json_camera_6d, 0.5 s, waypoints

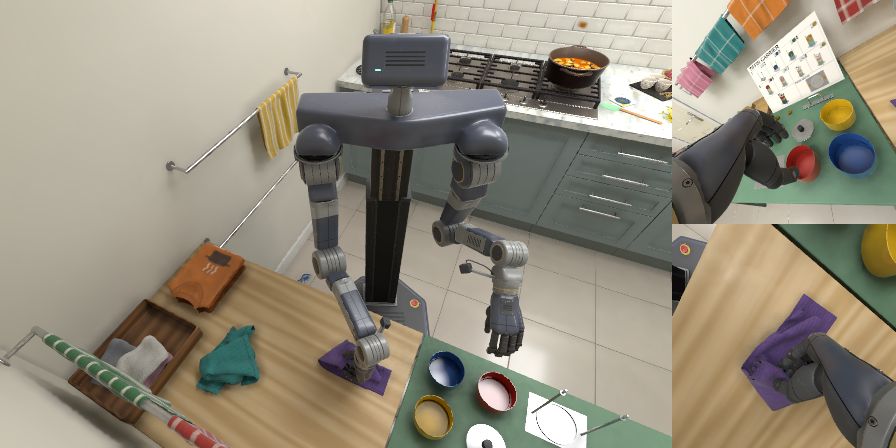R 39 420 1061, -62 14 77, 58 74 33, 5, tips 15 34 125, 22 54 126, 3 54 126, -13 53 122, -29 53 110. L 408 305 897, 2 78 62, 16 -61 77, 47, tips 15 -16 125, 21 -78 125, 4 -78 125, -13 -78 122, -28 -80 109. Base. Camera 1899, -6 -66 -75
{"right": {"position": [0.039, 0.420, 1.061], "rotation": [0.525, -0.656, 0.541, 0.584, 0.741, 0.331], "gripper": 0.005, "thumb": [0.015, 0.034, 0.125], "index": [0.022, 0.054, 0.126], "middle": [0.003, 0.054, 0.126], "ring": [-0.013, 0.053, 0.122], "little": [-0.029, 0.053, 0.110]}, "left": {"position": [0.408, 0.305, 0.897], "rotation": [-0.987, -0.081, 0.138, 0.159, -0.614, 0.773], "gripper": 0.047, "thumb": [0.015, -0.016, 0.125], "index": [0.021, -0.078, 0.125], "middle": [0.004, -0.078, 0.125], "ring": [-0.013, -0.078, 0.122], "little": [-0.028, -0.080, 0.109]}, "base": [0.000, 0.000, 0.000]}

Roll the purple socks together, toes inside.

{"right": {"position": [0.043, 0.419, 1.056], "rotation": [0.525, -0.658, 0.540, 0.615, 0.732, 0.293], "gripper": 0.034, "thumb": [0.015, 0.023, 0.124], "index": [0.021, 0.071, 0.125], "middle": [0.004, 0.071, 0.125], "ring": [-0.012, 0.072, 0.121], "little": [-0.028, 0.073, 0.109]}, "left": {"position": [0.408, 0.305, 0.897], "rotation": [-0.987, -0.081, 0.138, 0.159, -0.614, 0.774], "gripper": 0.047, "thumb": [0.015, -0.015, 0.124], "index": [0.021, -0.078, 0.125], "middle": [0.004, -0.078, 0.125], "ring": [-0.012, -0.078, 0.121], "little": [-0.028, -0.080, 0.109]}, "base": [0.000, 0.000, 0.000]}
